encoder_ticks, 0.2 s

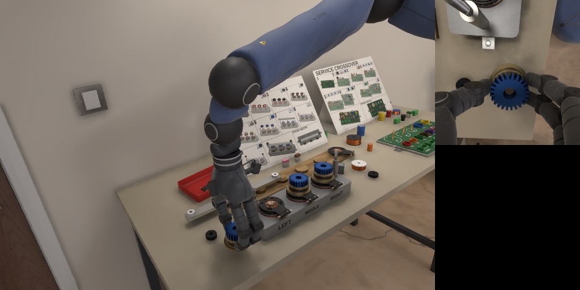R joints 113 -4 -108 89 -70 24 14, 695 247 926, -1 0 -100, -98 18 1, 43, tips 0 -33 176, 15 33 177, -15 33 178. Torso joints 581. Base. Camera 296 594 1382, 71 -58 -40, -66 -74 -11
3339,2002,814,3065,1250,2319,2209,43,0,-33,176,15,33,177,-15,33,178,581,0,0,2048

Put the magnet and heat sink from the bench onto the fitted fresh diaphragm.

3369,2014,829,3067,1232,2347,2200,28,0,5,159,15,1,166,-15,1,167,582,0,0,2048
